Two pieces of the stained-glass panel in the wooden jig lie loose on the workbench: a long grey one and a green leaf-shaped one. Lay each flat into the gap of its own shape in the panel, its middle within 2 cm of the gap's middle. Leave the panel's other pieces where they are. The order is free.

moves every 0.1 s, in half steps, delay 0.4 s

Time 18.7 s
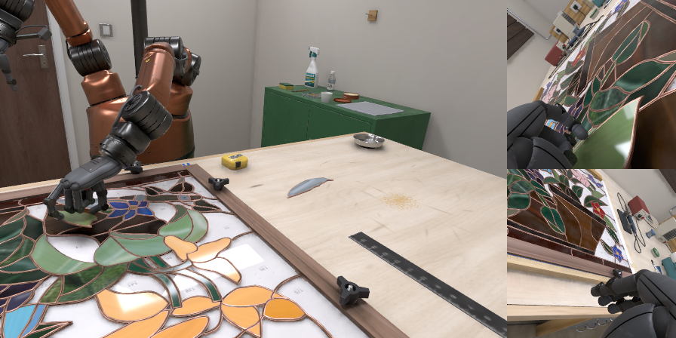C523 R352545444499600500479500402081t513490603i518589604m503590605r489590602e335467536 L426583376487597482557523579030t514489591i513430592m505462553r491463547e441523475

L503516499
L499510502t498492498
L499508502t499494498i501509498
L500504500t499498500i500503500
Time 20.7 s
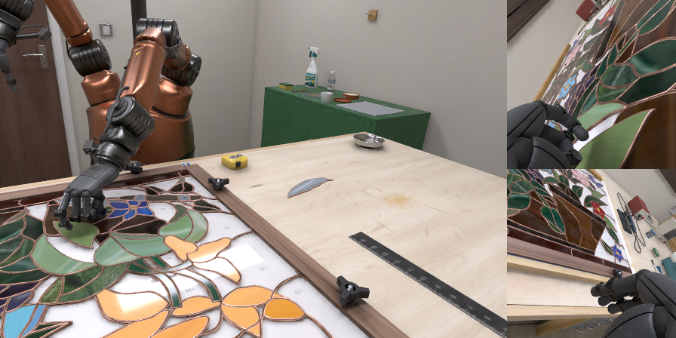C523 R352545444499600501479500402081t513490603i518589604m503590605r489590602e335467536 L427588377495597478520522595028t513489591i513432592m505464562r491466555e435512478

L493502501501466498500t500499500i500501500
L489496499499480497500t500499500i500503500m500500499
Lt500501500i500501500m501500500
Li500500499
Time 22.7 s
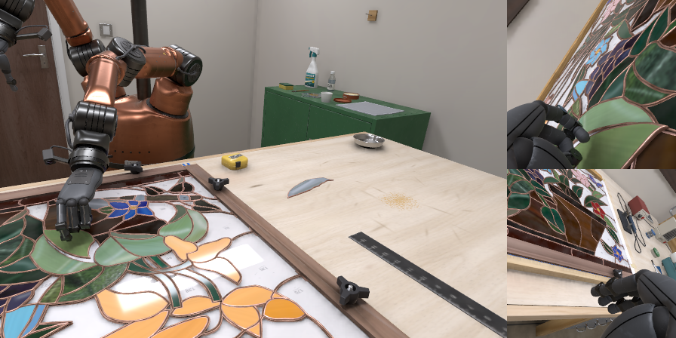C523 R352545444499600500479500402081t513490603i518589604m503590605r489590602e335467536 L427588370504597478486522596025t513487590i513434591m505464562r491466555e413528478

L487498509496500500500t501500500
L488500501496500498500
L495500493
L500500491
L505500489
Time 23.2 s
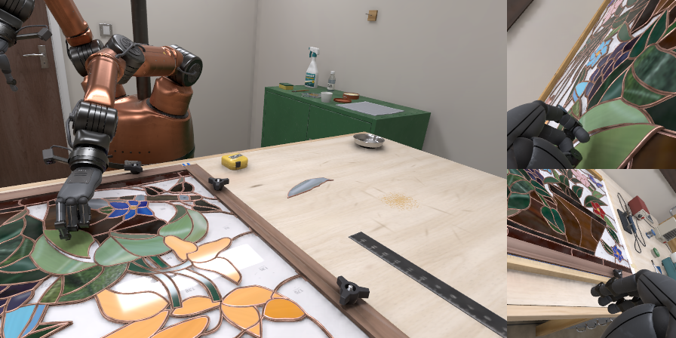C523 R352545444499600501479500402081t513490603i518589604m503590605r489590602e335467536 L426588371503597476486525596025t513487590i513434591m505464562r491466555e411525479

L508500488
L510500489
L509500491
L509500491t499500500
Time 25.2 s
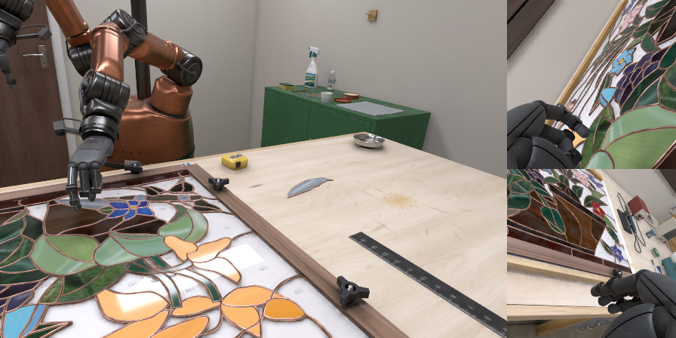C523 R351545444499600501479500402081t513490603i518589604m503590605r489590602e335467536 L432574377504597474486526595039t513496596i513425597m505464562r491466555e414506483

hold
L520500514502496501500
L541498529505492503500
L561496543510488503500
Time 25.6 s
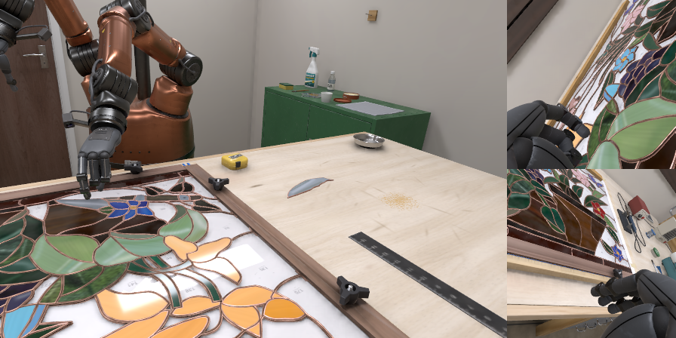C523 R351545444499600501479500402081t513490603i518589604m503590605r489590602e335467536 L433572380504597474486526596039t513496596i513425597m505464562r491466555e415503484

L574498554513486502500
L582498560513484502500
L589498564513484504500
L593498565513484504500
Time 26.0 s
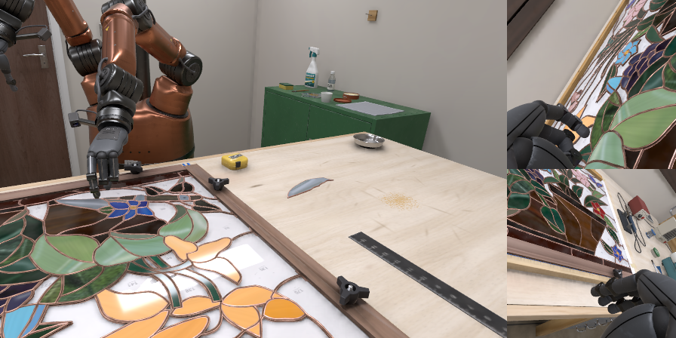C523 R351545444499600501479500402081t513490603i518589604m503590605r489590602e335466536 L437572383504597476483524596039t513496596i513425597m505464562r491466555e417500485

L594500563513482504500
L591500564513482504500
L589498564513484504500
L589498564511484505500
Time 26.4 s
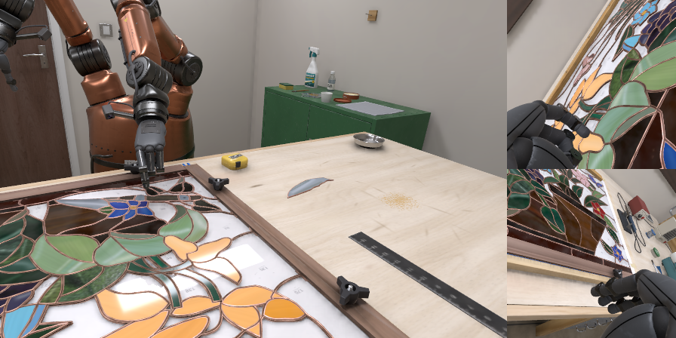C523 R352545444499600501479500402081t513490603i518589604m503590605r489590602e335466536 L457572397504599487471514595039t513496596i513425597m505464562r491466555e423491489

L591500564509482504500e540486509
L591498564505482503500e547482514
L588498565502484501500e550480516
L588498565500484500500e553480519
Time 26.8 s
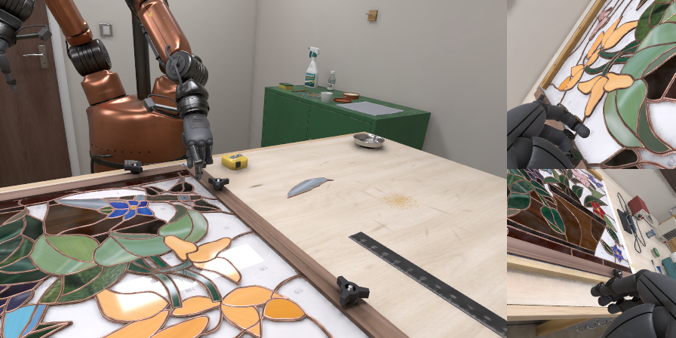C523 R351545444499600501479500402081t513490603i518589604m503590605r489590602e335466536 L476572411501600497459504591039t513496596i513425597m505464562r491466555e429488490

L590500566501482498500e553484519
L591500564501482498500e553488519
L589498564500484500500e552490516
L588500565500484500500e550496516
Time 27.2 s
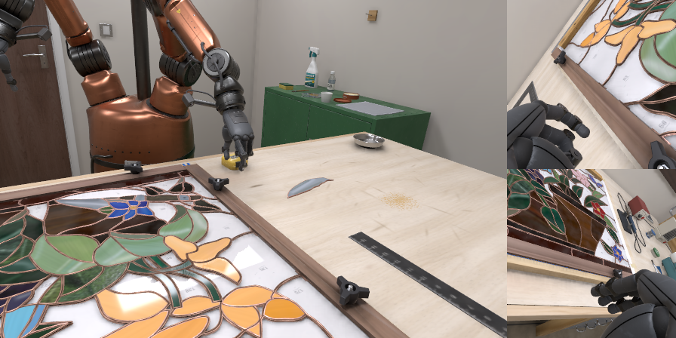C523 R352544444499600500479500402081t513490603i518589604m503590605r489590602e335467536 L495572425499600500447500585039t513496596i513425597m505464562r491466555e440484494

L588506565500482500500e551502514
L586522562500482500500e556510509
L577538556500484500500e560518505
L559550542500486500500e555524500
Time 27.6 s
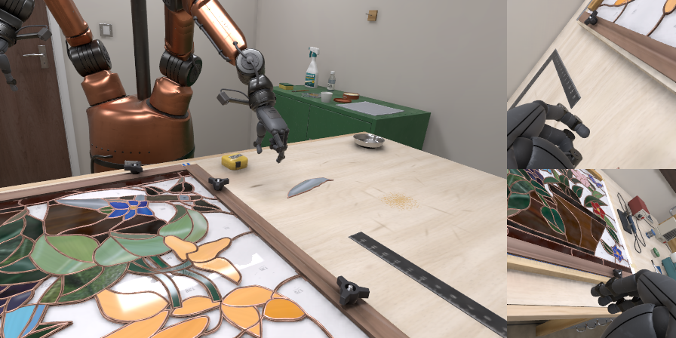C523 R352544444499600500479500402081t513490603i518589604m503590605r489590602e335467536 L515572440500600500437500577039t513496596i513425597m505464562r491466555e452481498

R500500500 L540554528500488500500e544528497
L524546519501492498500
L513534511500494500500
L505516504
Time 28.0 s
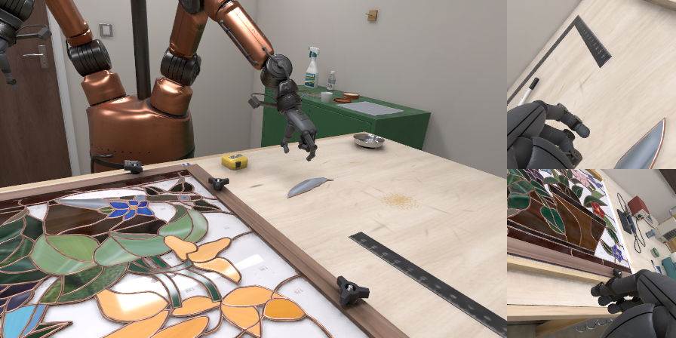C523 R352545444499600500479500402081t513490603i518589604m503590605r489590602e335467536 L532578453500600500427500569039t513496596i513425597m505464562r491466555e464485499

hold
hold
L500500500
L500500500
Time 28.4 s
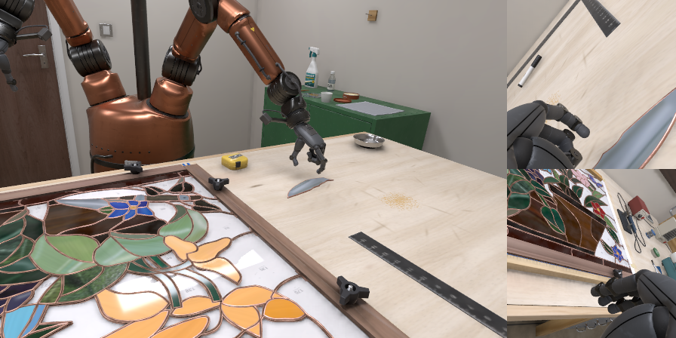C523 R352545444499600501479500402081t513490603i518589604m503590605r489590602e335467536 L537587456499600500423500564039t513496596i513425597m505464562r491466555e468489498

L499504493t500495494i500505494
L496512480501498498500
L498522477i500505495
L498528481t500499500
L500528491500498500500t500496500i500505499m500500499r500500499
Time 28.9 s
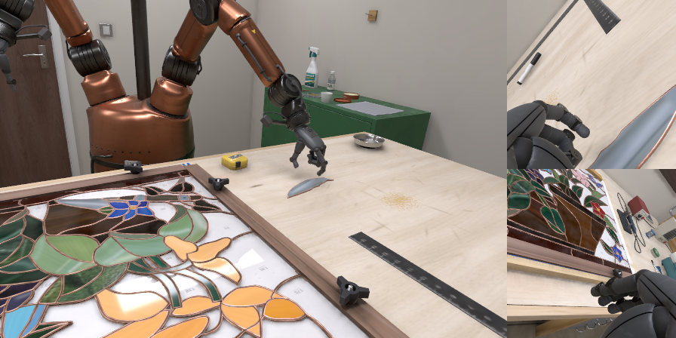C523 R352545444499600500479500402081t513490603i518589604m503590605r489590602e335467536 L537587456499600500423500564038t513496596i513426597m505464562r491466555e468490498

L499526497t500499500i500500501m501500500r500500501
L500522500
L502518501m500500501r500500501
L500514500i500499500
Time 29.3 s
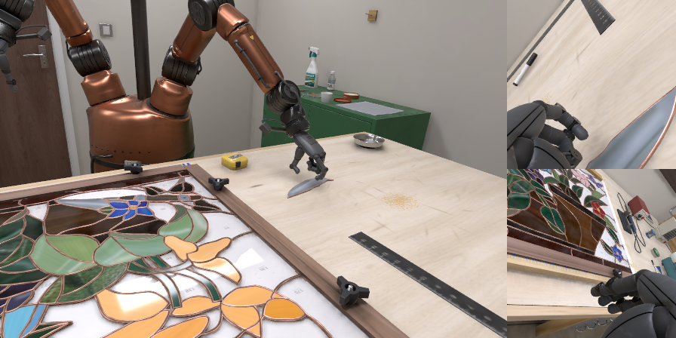C523 R352545444499600501479500402081t513490603i518589604m503590605r489590602e335467536 L536592452500600500423500564030t513491591i513432591m505464562r491466555e468495494

L500508500
L497506501t499500500
hold
Lt499501500
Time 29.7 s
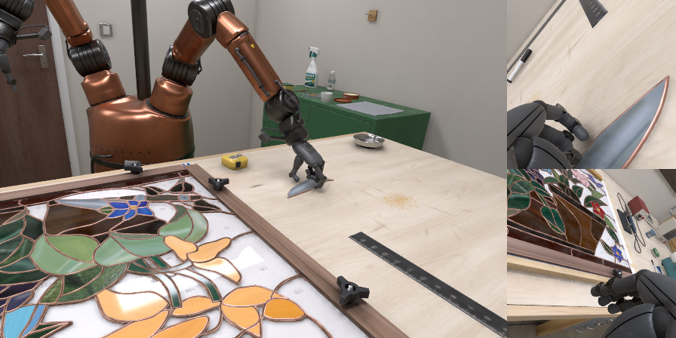C523 R352545444499600501479500402081t513490603i518589604m503590605r489590602e335467536 L537597452500600500422500563029t513489591i513432592m505464562r491466556e468498492

Lt500496500i500505500
Lt501494500
Lt501495500
Lt501496500i500505500
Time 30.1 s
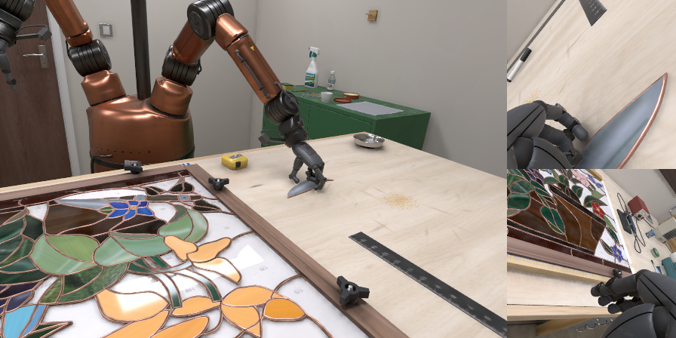C523 R351545444499600500479500402081t513490603i518589604m503590605r489590602e335467536 L537597452500600500422500563029t512489591i513431591m505463562r491466556e468498492

L500504500
Lt500503500i500500501
Lt500499500i500502500m500500499r500500499
Lt500497499i500503499m500500498r500500498
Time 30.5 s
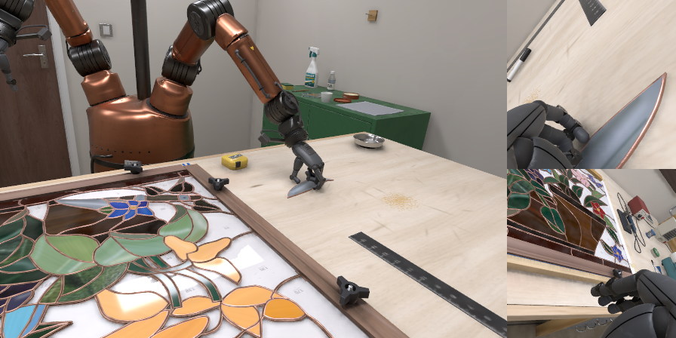C523 R351545444499600500479500402081t513490603i518589604m503590605r489590602e335467536 L537597452500600500422500563023t513485591i513437591m505463562r491466556e468498492

Li501504499m500500497r500500497
hold
Lm500500497r500500498
Lr500499498
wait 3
L500502500
L500500500
L500498500
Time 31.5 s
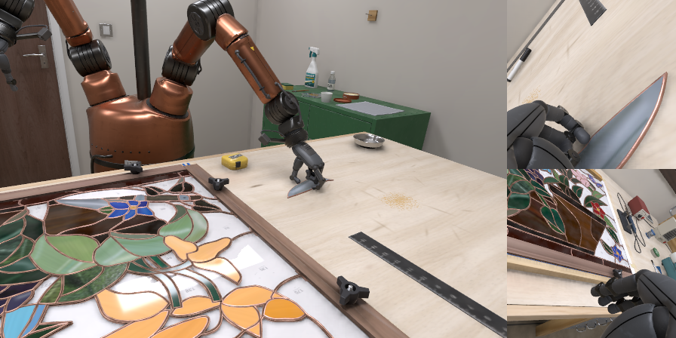C523 R351545444499600500479500402081t513490603i518589604m503590605r489590602e335467536 L537597452500600500422500563022t513485590i514437591m505463558r491465551e468498492

L497496501
L497494501
L500488500t500496499i500506499m500500499r500500499
L500484500t500495499m500500498
L502478501t501494499i501507499r500499498
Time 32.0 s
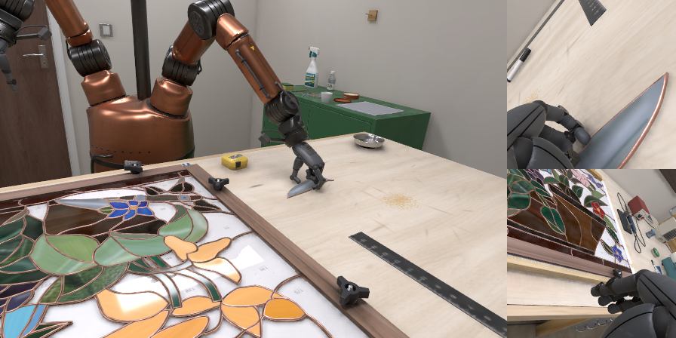C523 R352545444499600501479500402081t513490603i518589604m503590605r489590602e335467536 L537597452500600500422500563022t513485590i514437591m505463558r491465551e468498492

L500476500t501493499i501508498m500500498
L500472500t501492498i502509497m500499498r500499498
L499474502t500491498i501510497
L501484503
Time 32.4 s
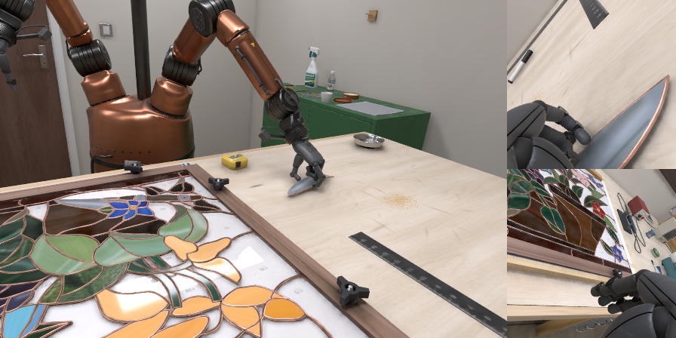C523 R352545444499600501479500402081t513490603i518589604m503590605r489590602e335467536 L536594452500600500422500563022t513485591i514437592m505463556r491465550e469495494

L500494500m500500498r500500499
hold
hold
L492478498
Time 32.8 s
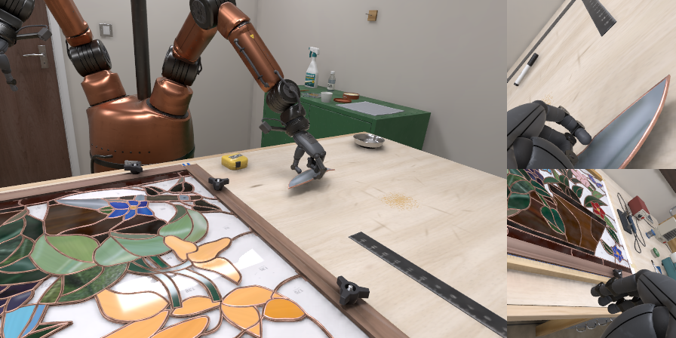C523 R352545444499600500479500402081t513490603i518589604m503590605r489590602e335467536 L537589452500600500422500563022t513485591i514438592m505462554r491464548e469492496

L482454496500502500500
L465434490500506500500
L445428484500510500500
L424440474500512500500
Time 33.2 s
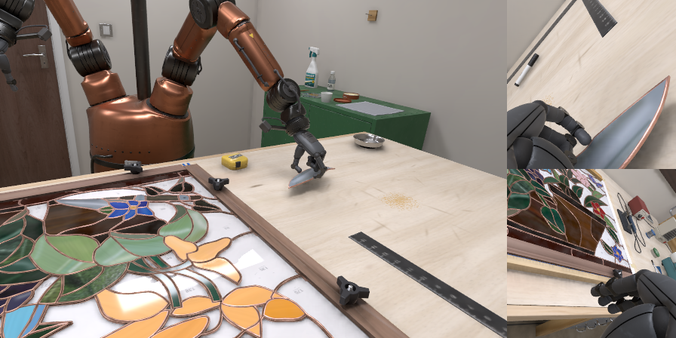C523 R352545444499600501479500402081t513490603i518589604m503590605r489590602e335467536 L536589451500600500422500563022t513485591i514438592m505463553r491464548e469492496

L408462471502514501500
L397480465502514501500
L395494464500514500500e445480509
L395500464500514500500e450484507
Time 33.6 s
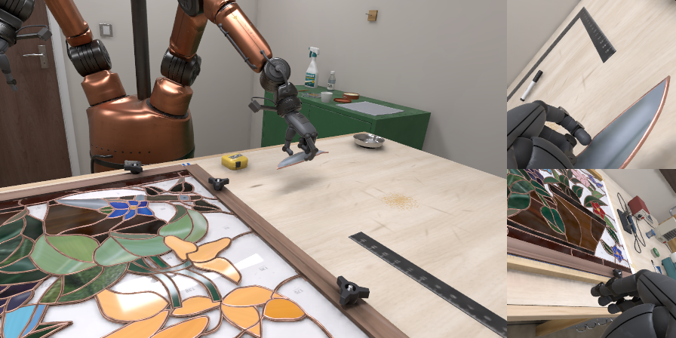C523 R352545444499600501479500402081t513490603i518589604m503590605r489590602e335467536 L525574447500600500427500568022t513485591i514438592m505463553r491464548e456482499

L393500464500514500500
L393498464500514500500
L392500465500514500500
L393500464500516500500
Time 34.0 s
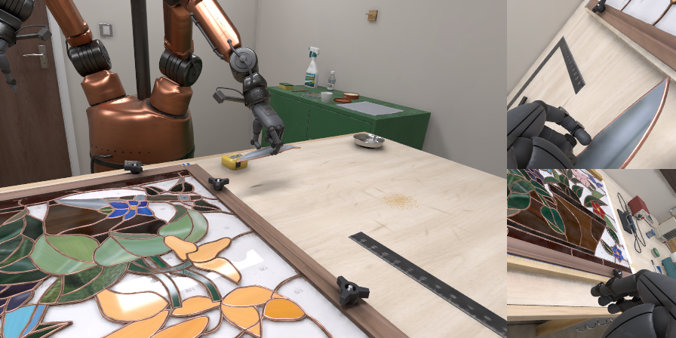C523 R352545444499600501479500402081t513490603i518589604m503590605r489590602e335467536 L503572440500600500434500575022t513485591i514438592m505463553r491464548e443478500

L393500464500516500500
L395498464500514500500e424516501
L393498464500514500500e425520503
L393498464500514500500
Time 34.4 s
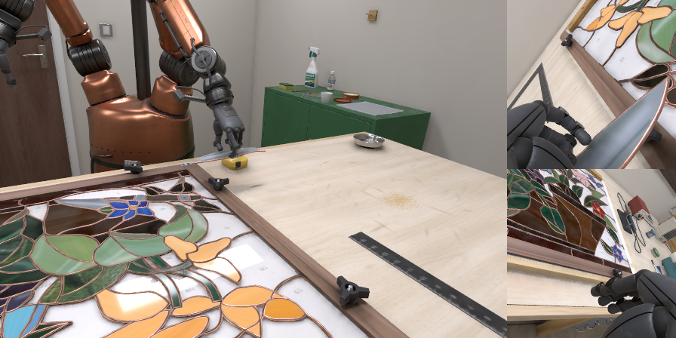C523 R352545444499600501479500402081t513490603i518589604m503590605r489590602e335467536 L479572431500600500443500582022t513485591i514438592m505463553r491464548e428478499

L394500466501514503500
L395500464499514502500
L397504465500514500500
L400520467500514500500
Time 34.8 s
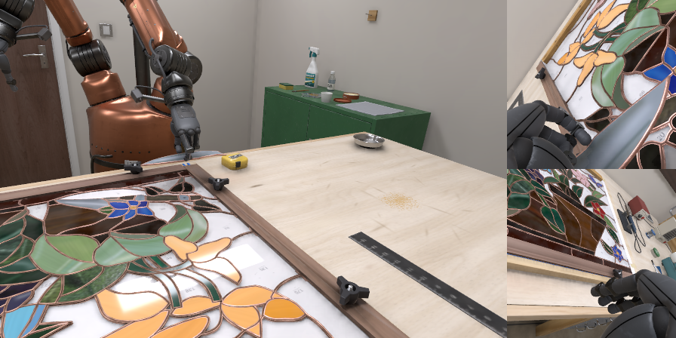C523 R352545444499600501479500402081t513490603i518589604m503590605r489590602e335467536 L456572423501600500452500588022t513485591i514438592m505463553r491464548e411483500

L410538470500510500500e459544493
L434548477
L456550485500502500500
L475542492e478538489
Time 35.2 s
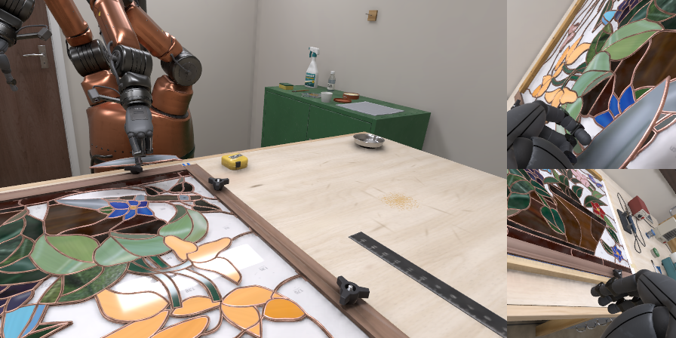C523 R351545444499600500479500402081t513490603i518589604m503590605r489590602e335467536 L434573416500600500462500592022t513485591i514438592m505463553r491464548e397491500

L487528496e483528494
L494514499e493514496
Le498504499
hold
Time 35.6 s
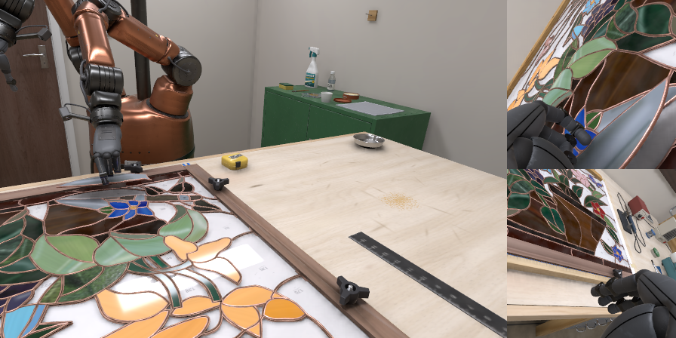C523 R352545444499600500479500402081t513490603i518589604m503590605r489590602e335467536 L423584412500600501464499593022t513485591i514438592m505463553r491464548e390501498

hold
L500498500
hold
L501502498
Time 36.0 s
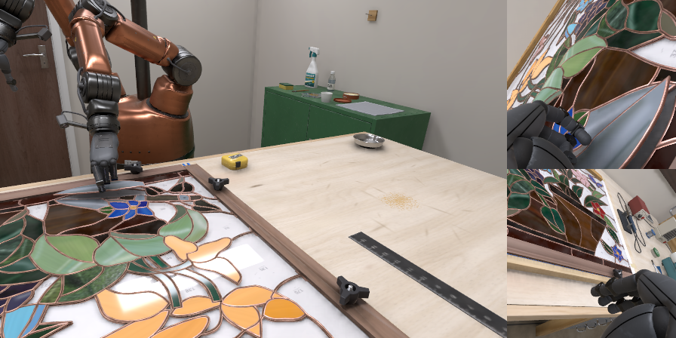C523 R351545444499600500479500402081t513490603i518589604m503590605r489590602e335467536 L422586411500600501464500593022t513485591i514438592m505463553r491464548e389503498

L502508496499498502500
L502512496
L501514498
L500512500
L500510500
L500506500
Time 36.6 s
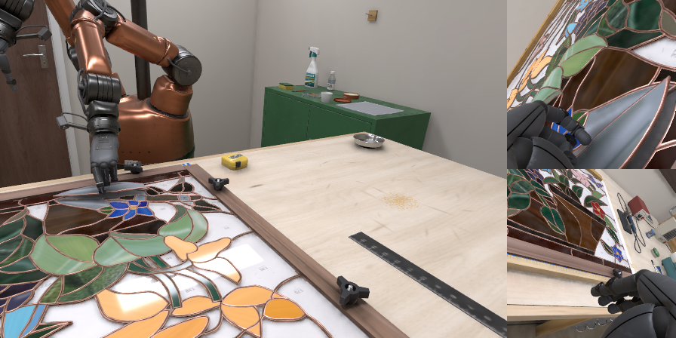C523 R352545444499600500479500402081t513490603i518589604m503590605r489590602e335467536 L422587411500600500463500593022t513485591i514438592m505463553r491464548e390503497

hold
hold
hold
hold
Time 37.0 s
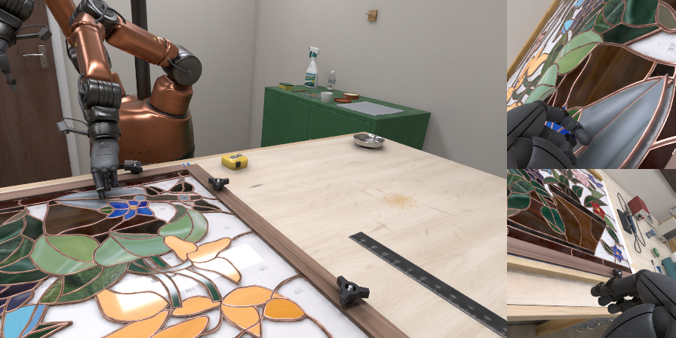C523 R352545444499600500479500402081t513490603i518589604m503590605r489590602e335467536 L422589410499600500463500593022t513485591i514438592m505463553r491464548e390504496

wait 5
L501502503
L503502504500502500500t500493498i501507497
Lt500497499i500503499
Lt500501500i500499500
Lt498503500i499497500
hold
Lt500502500
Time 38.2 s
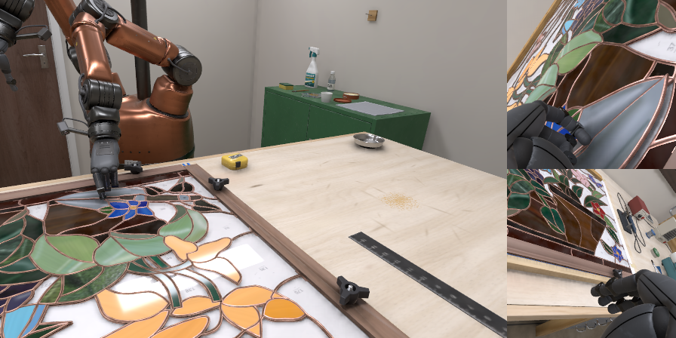C523 R351545444499600500479500402081t513490603i518589604m503590605r489590602e335467536 L423589411500600500464500593022t513485591i514438592m505463553r491464548e391504496

L498500499
L489496495i500499501
L482494491i500499501
L484496497i500499500m500501502r500501502
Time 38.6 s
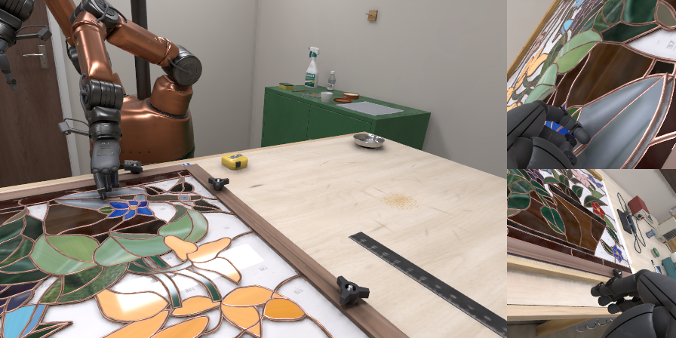C523 R351545444499600500479500402081t513490603i518589604m503590605r489590602e335467536 L423590411500600500464500593026t512488591i513436591m505463553r491464548e391504496

L492498507t500499500m500500505r500501504
L497500512m500500506r500501504
L497498510m500500505r500501505
L496498507m500500505r500501504
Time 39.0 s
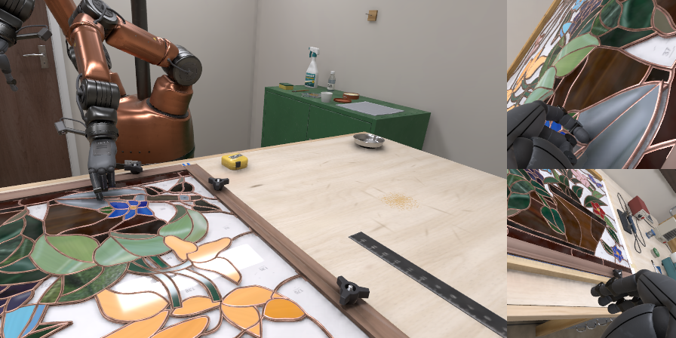C523 R351545444499600501479500402081t513490603i518589604m503590605r489590602e335467536 L420589410500600500464500593027t513488591i513434592m505463553r491464548e389506497

hold
L499500502i500501500m500500502
L499500502
L500494500
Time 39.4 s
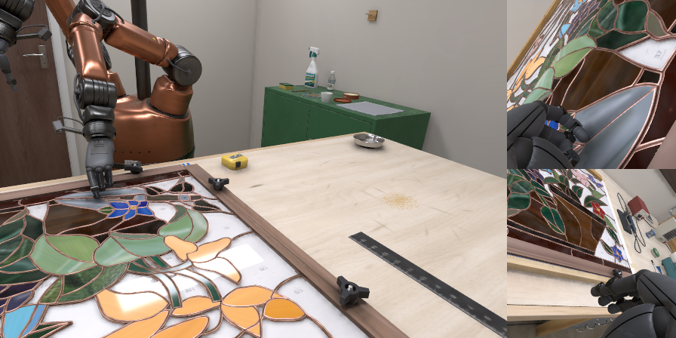C523 R352545444499600500479500402081t513490603i518589604m503590605r489590602e335467536 L419589412499600500464500593026t513487591i513434592m505463559r491466553e388504498

L508490502
L543492517506502501500
L574496531512500503500m500500501
L560502527509500504500r500500501
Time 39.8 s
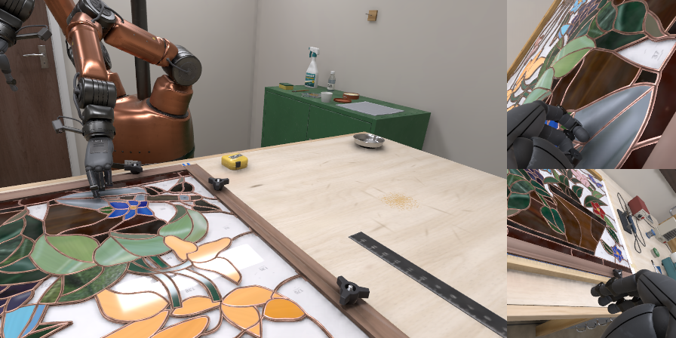C523 R352545444499600501479500402081t513490603i518589604m503590605r489590602e335467536 L419589412499600500464500593026t513487591i513434592m505463562r491466555e388504498

L524508514
L504510506
L499506502
L497502501t500500499
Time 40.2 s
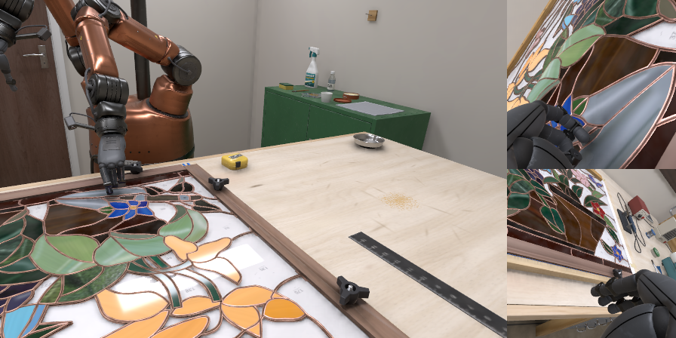C523 R352545444499600501479500402081t513490603i518589604m503590605r489590602e335467536 L429588416498600505464495593026t513487591i513434592m505463562r491466555e396498496

L496502500
L495502502
L495500502
L496492500i500499500
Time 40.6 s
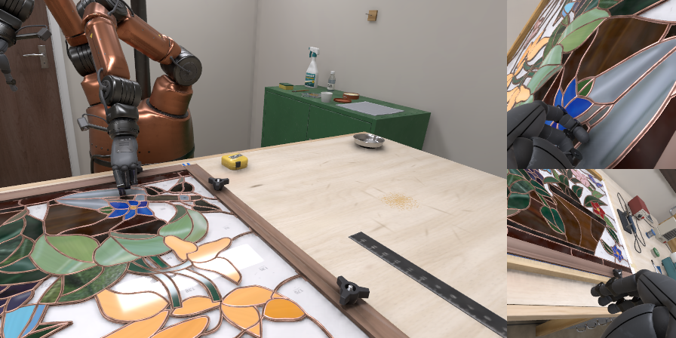C523 R351545444499600500479500402081t513490603i518589604m503590605r489590602e335467536 L430589417498600506464494593025t513487591i513435591m505463562r491466556e397498495

L499480502t500504502i499493503
L501464503498500499500t500509509i499485512
L501450507496500498500t500516513i500480513
L496438518495500497500t498520510e496460536
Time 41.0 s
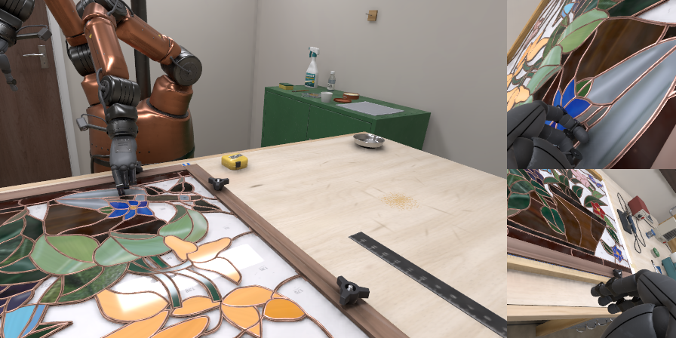C523 R352545444499600500479500402081t513490603i518589604m503590605r489590602e335467536 L429589418498600506464494593025t513487590i513435591m505463562r491466556e396498496

L496434527495502497500t500514505e495452547
L497444530495502497500t500508500i500498499e492460543
L496460527496500498500e492472534
L497480516i500497499
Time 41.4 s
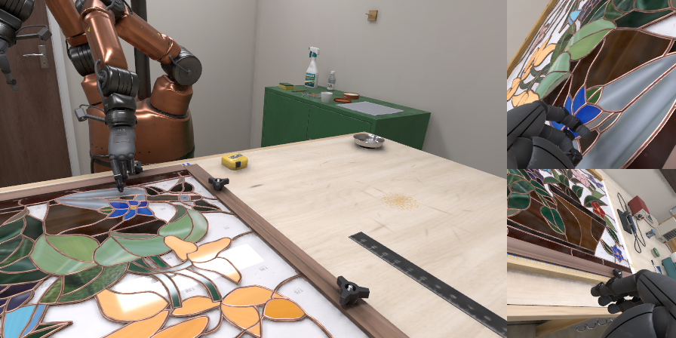C523 R352545444499600501479500402081t513490603i518589604m503590605r489590602e335467536 L429583418498600504465495593041t513495599i512419603m505463562r491466556e394495499

Lt500501500
hold
hold
hold
